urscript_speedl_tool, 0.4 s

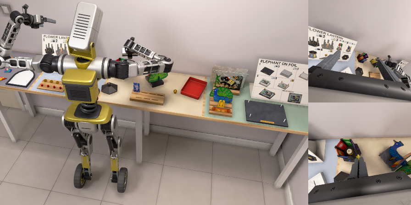R -140 1144 1694, -3 83 56, 100 0 5, 2. L -657 847 1613, 51 51 69, 85 -40 -34, 110. Base. Camera 1376, 2 69 73, 100 -3 0

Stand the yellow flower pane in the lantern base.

speedl(in_tool([0.057, -0.045, 0.024, -0.40, 0.00, 0.60]), a=5) # right
rq_move(255) # right
speedl(in_tool([0.000, 0.000, 0.000, 0.00, 0.00, 0.00]), a=5) # left
rq_move(0) # left
set_base([0.000, 0.000, 0.000])
